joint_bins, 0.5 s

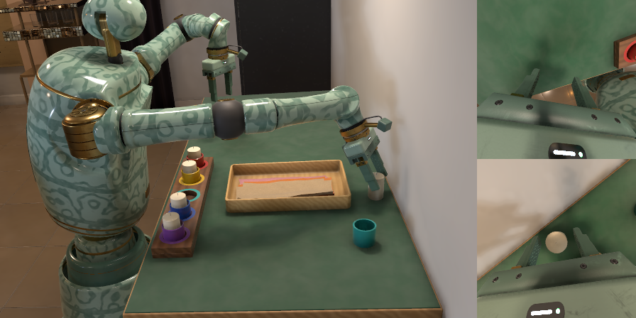R joints 108 2 -106 28 -121 82 -146, 789 -174 854, 39 -21 -89, -47 -88 0, 64. L joints 135 66 -97 134 152 -117 71, 388 257 958, -1 -1 -100, -60 -80 1, 64. Torso joints 180. Base. Camera 507 -1266 1467, -5 90 -44, 100 2 -8

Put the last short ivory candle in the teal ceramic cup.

128 128 128 128 128 129 128 109 128 128 128 128 128 128 128 149 128 128 128 128
